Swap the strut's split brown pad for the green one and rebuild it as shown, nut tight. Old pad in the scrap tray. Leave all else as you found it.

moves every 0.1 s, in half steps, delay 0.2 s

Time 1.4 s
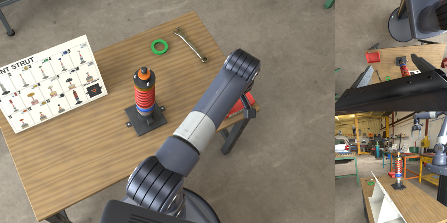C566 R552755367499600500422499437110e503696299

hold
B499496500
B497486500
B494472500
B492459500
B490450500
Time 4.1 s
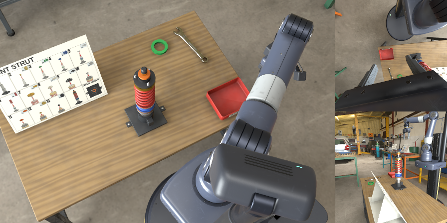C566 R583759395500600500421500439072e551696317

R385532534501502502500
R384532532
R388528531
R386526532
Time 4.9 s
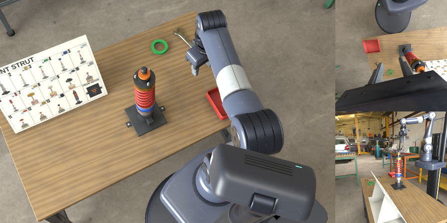C566 R534771408501600500419500441045e556695331

R385524534501502502500
R389524533
R395524531501502502500
R421520523
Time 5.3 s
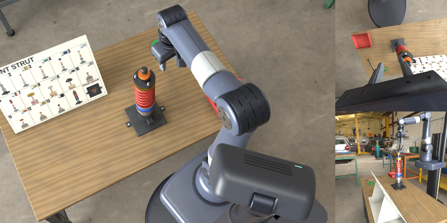C566 R509776415501600500419501442045e547697346

R451516517
R478508509
hold
hold
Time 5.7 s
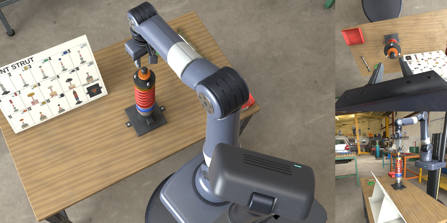C566 R494781420501600500418500443045e541699353

hold
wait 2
R504498499
hold
hold
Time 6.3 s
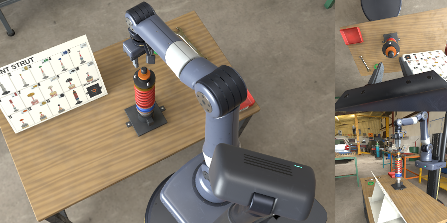C566 R494780420500600500418500443045e541699353

hold
R503516497
R505532494
R504546493
R503552491
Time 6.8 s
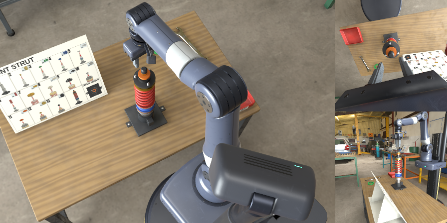C566 R495784419500600500418500443045e541699353

R502542493
R501526498
R502512499
hold
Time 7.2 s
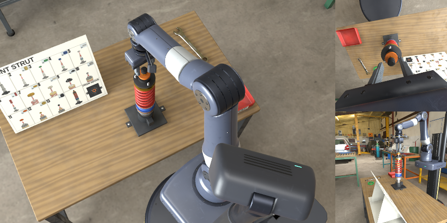C566 R495792418500600500418500443045e539700355

hold
R502498499500500500472
hold
hold
hold
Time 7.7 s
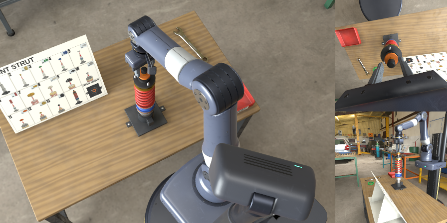C566 R495793418500600500418500443040e539700355

hold
hold
R502500499
hold
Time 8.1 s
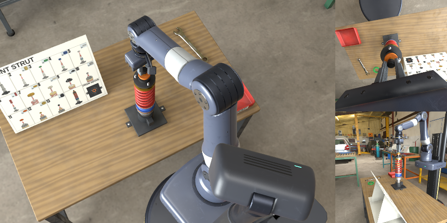C566 R495793418500600500418500443021e539700355

hold
R502490499
R502480501
R505468503
R512472505500504500500
R537488520500510500500
R563508538500518500500
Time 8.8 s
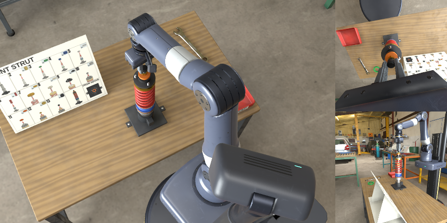C566 R496789418500600500418500443021e541699354

R583532548500530500500
R591552552500538500500
R584570550500544500500
R576586544500548500500
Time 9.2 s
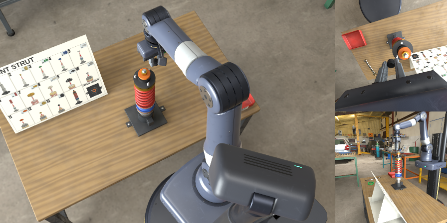C566 R512794428500600500408499461021e544700359

R563598536502550499500
R553608530502552499500
R540612523502552499500
R532616518502554499500
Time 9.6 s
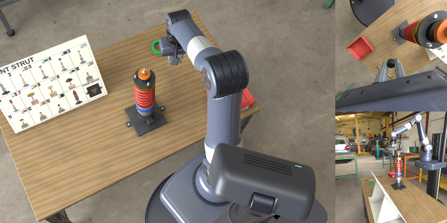C566 R526815437499600499400499498021e545706373

R525618513502554499500
R522620510500552500500
R522620510500552500500
R522618512502554499500
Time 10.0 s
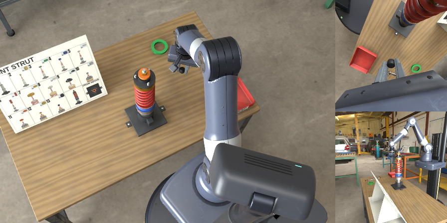C566 R532841440500600499407500538021e544717389

R525618513502552501500
R530616516502552501500
R539614520502550499500
R542606523502544499500
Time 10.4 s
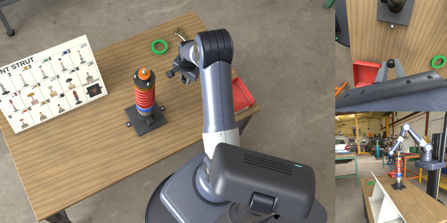C566 R538867444500600500430500571021e544734405

R533592519500530500500
R520576511500516500500
R509556503502506499500
R504540499
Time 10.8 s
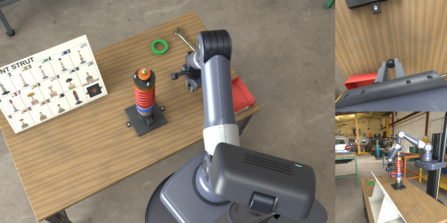C566 R544886448500600499448501585021e548752415

R500524500
R499512498
R500504500
hold
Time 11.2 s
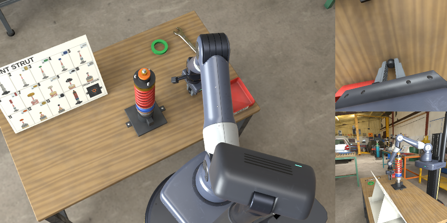C566 R545894448500600500449500586021e548757417

hold
R500500500
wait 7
R500498500500500500511
hold
hold
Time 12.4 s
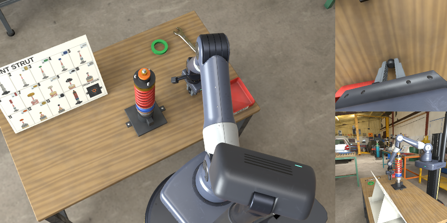C566 R545894448500600500449500586021e548757417

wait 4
R501500498
R499500498
R499498496
hold
hold
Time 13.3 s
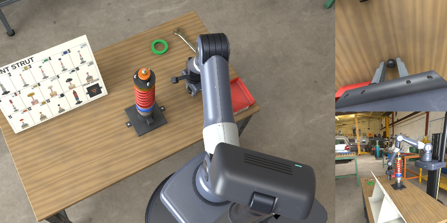C566 R545894448500600500449500586032e548757417

R500496500
R500486500
R499468498500500500513
R489442493501504502500
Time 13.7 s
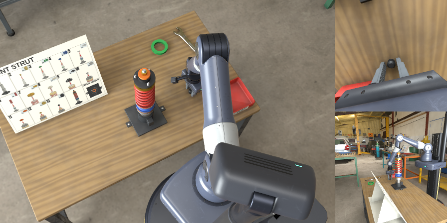C566 R545893448500600500449500586032e548756417

R478418490501508502500
R468404484500512500500
R464398477499516498500
R467394472500520500500
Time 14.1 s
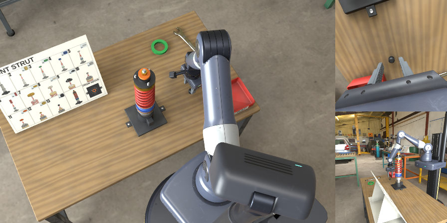C566 R540877446500600500454499589045e546742410

R471392471500520500500
R476392469500518500500
R480392468500518500500
R480392468498518501500
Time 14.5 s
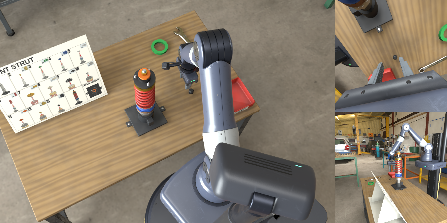C566 R534853440500600501467499595045e543723396

R478390467498518501500
R478392467499518498500
R474394468499518498500
R469394467498518501500
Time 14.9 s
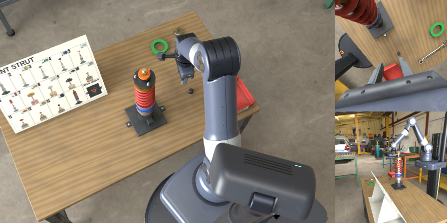C566 R529830433501600501481499598045e544709378

R463396467498518501500
R457400469500518500500
R449404469500520500500
R437410471498520501500
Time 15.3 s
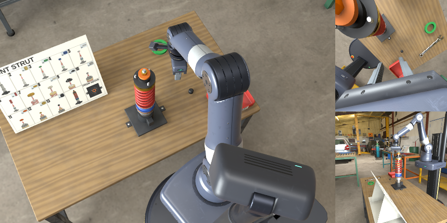C566 R520805425501600501496499600045e545701361

R427420474499520502500
R418434476499520502500
R415448479499518502500
R433472486501512502500
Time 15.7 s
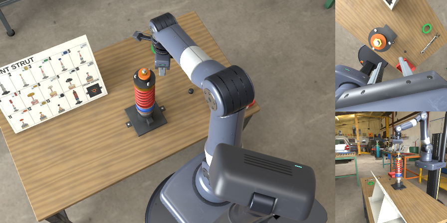C566 R504788419501600500511500599045e544698352

R453490491501508502500
R478500496
R494500500498502501500
hold
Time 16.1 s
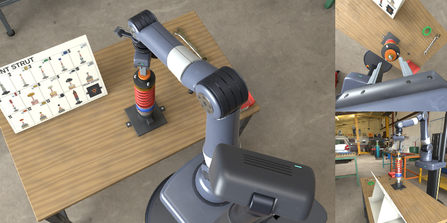C566 R495786418500600501516499599045e541699353

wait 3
R502500499
R502500501
hold
R502500499
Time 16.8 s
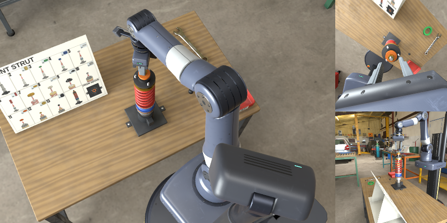C566 R495786418500600500517500599045e541699353

hold
hold
R502514499500494500500
R501528498500486500500
R501538498500484500500
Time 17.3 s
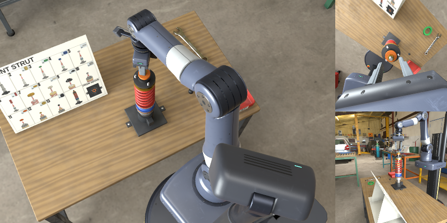C566 R495788418500600500514500599045e540699354

R501540498500486500500
R501534498500492500500
R502522499
R502512499
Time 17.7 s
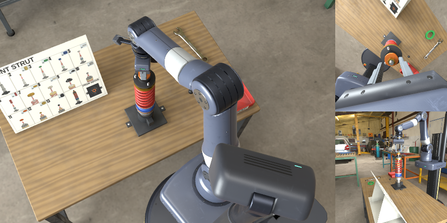C566 R495796417500600500506500600045e539700356

hold
hold
R502498499501500502460
R502498499501500502460
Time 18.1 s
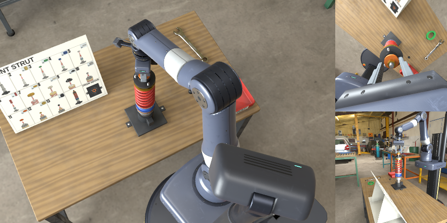C566 R495797417500600500506500600045e538700356

R502498499500500500460
R500498500500500500464
hold
R501500496500500500500
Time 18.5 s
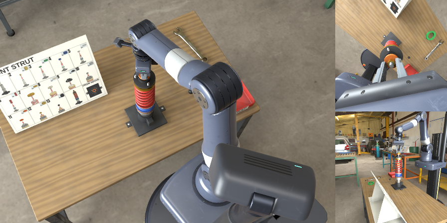C566 R495797418500600500506500600019e539700356

hold
hold
R501500498500490500500
R501500498500480500500
R501500498500470500500
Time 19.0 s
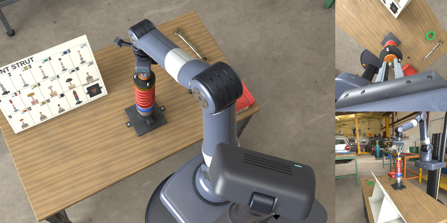C566 R495797418500600500504500600018e539700356

R501500498500464500500
R501500496500458500500
R501500496499452498500
R501500496499452498500
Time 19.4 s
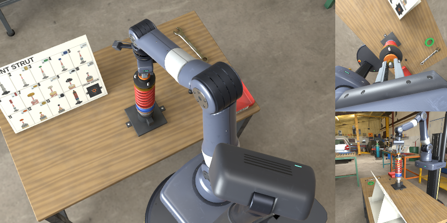C566 R495797418499600500483500599018e539700356

R501500496500456500500
R501500496500472500500
hold
hold
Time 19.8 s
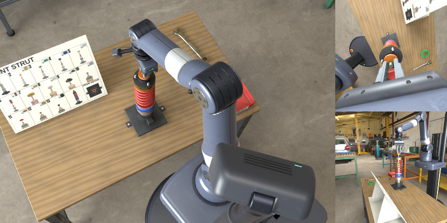C566 R495797418500600500455499590018e539700356

R501500496500452500500
R501500496499406498500
R501500496499390498500
R501500496499390498500
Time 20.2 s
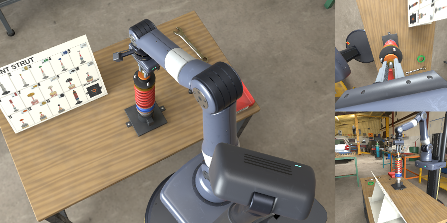C566 R495797418500600500428499569018e539700356

R501500496499388498500
R502500493499388498500
R502500493499388498500
R503500495499388498500
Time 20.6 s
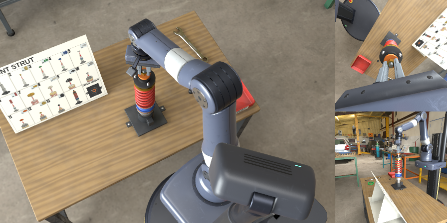C566 R495797418499600500400499493018e539700356

R503500495499388498500
R505500494499388498500
R505500494499386498500
R505500494499388498500
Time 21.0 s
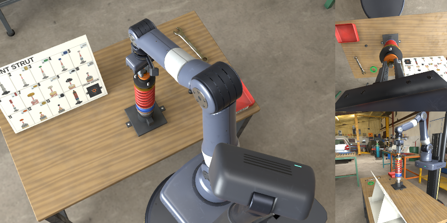C566 R495797418499600500438499421018e539700356

R505500494501388498500
R505500496501386498500
R505500496501388498500
R505500496501390498500
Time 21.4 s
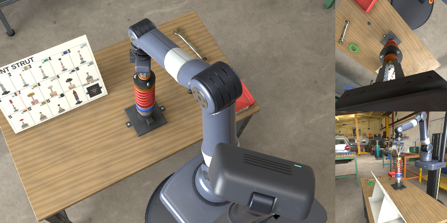C566 R495797418499600499518500402018e539700356

R505500496501390498500
R505500496501388498500
R504500499501388498500
R504500499501388498500
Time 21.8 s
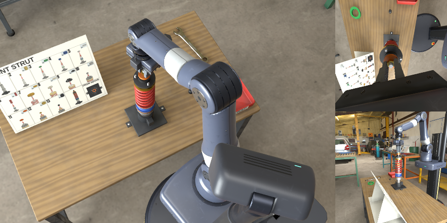C566 R495797418500600499585500447018e539700356

R504500499502388499500
R504500499502396499510
R504500499501436498500
R502500499502478499500
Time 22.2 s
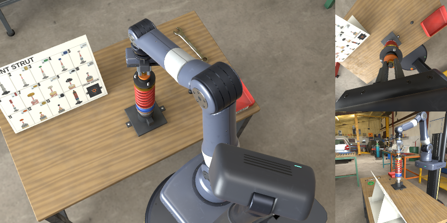C566 R495797417500600500597500525021e539700356

hold
hold
hold
R502498499500548500500
R502498499500596500500
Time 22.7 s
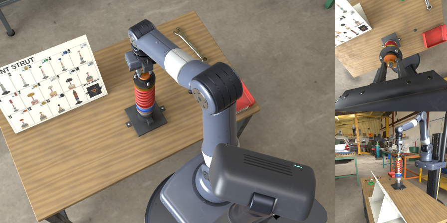C566 R495797417500600500594500535028e539700356

R500498500500614500500
R500500500501616502500
R502500499501616502500
R504500499498616501500
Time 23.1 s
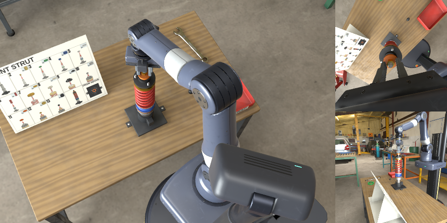C566 R495797418501600500595499468028e538700356

R502498499498616501500
R500500500500616500500
R499500498500616500500
R501500498501614502500
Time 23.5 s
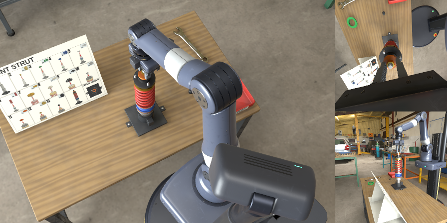C566 R495797418500600499536499407028e538700356

R502498499501614502500
R502498499500616500500
R500500500500616500500
R500500500501616502500
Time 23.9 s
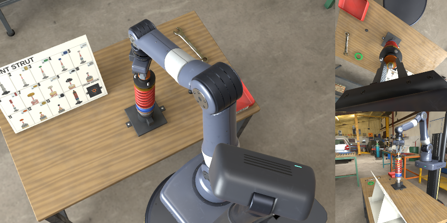C566 R495797417500600500452500412028e539700356

R502498499501614502500
R502498499498618501500
R502500499498614501500
R502500499501614502500
